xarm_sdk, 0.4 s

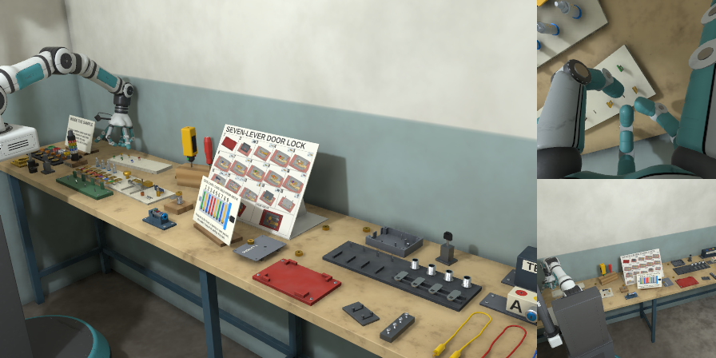R 694 130 63, -27 1 -96, 96 -5 -27, 20, tips 0 -19 132, 110 -35 132, 10 14 132, -10 14 132, -110 -35 132. Base. Camera -876 -1740 750, 77 53 -35, 55 -83 -5
arm.set_servo_cartesian([693.8, 130.3, 62.8, -164.1, 0.2, 87.1])
arm.set_gripper_position(107)
arm.move_thumb(0.0, -18.6, 132.4)
arm.move_index(109.9, -35.4, 132.0)
arm.move_middle(10.2, 14.3, 132.3)
arm.move_ring(-10.4, 14.4, 132.3)
arm.move_little(-109.7, -35.3, 132.2)
base.move(0.0, 0.0, 0.0)

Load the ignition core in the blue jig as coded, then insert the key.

arm.set_servo_cartesian([694.3, 131.1, 58.2, -164.0, 0.3, 87.1])
arm.set_gripper_position(108)
arm.move_thumb(0.0, -18.1, 132.3)
arm.move_index(112.8, -36.8, 128.9)
arm.move_middle(10.2, 14.4, 132.3)
arm.move_ring(-10.4, 14.1, 132.2)
arm.move_little(-112.9, -36.3, 129.0)
